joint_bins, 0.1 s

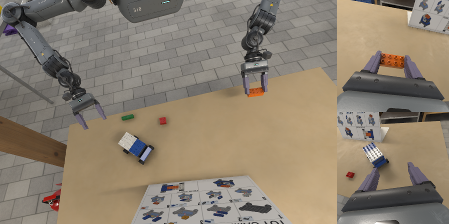R joints 42 91 -67 123 -11 -16 -94, 512 -368 158, 78 26 -57, 31 -95 0, 80. L joints 59 83 -87 123 -10 -35 -88, 522 354 129, 80 -9 -59, -11 -99 0, 62. Torso joints 336. Camera 899 2 785, -49 -5 -87, 17 97 -15

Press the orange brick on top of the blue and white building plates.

125 131 125 130 135 123 129 216 136 119 124 131 121 122 132 143 128
